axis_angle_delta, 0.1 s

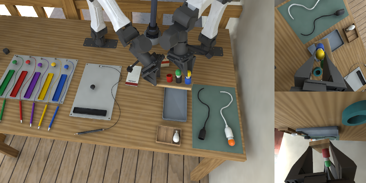R 346 47 75, 34 72 -60, -94 23 -25, 53. L 349 184 157, 30 16 -94, 72 -69 11, 26. Camera 913 58 897, -51 -9 -85, -13 99 -3

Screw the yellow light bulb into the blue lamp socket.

right position: 0.0 0.0 0.0; rotation: 0.52 0.38 -0.76 0.2; gripper: 4.3
left position: 0.0 -0.2 0.0; rotation: 0.29 0.14 -0.94 14.7; gripper: 2.4
